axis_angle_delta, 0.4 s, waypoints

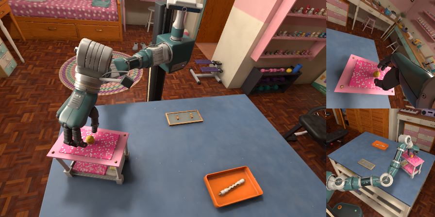R 440 -681 213, 4 -2 -100, 50 -86 4, 34, tips 15 22 124, 23 72 126, 6 71 125, -10 40 66, -21 39 59. Base. Camera 733 -696 611, -48 49 -72, 60 79 13

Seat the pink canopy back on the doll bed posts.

position: -3.2 1.7 6.6; rotation: -0.88 -0.46 -0.05 8.2; gripper: 3.4; thumb: 0.0 0.0 0.0; middle: 0.0 0.0 0.0; ring: 0.0 0.0 -0.1; little: 0.1 -0.1 -0.1
base: 0.0 0.0 0.0
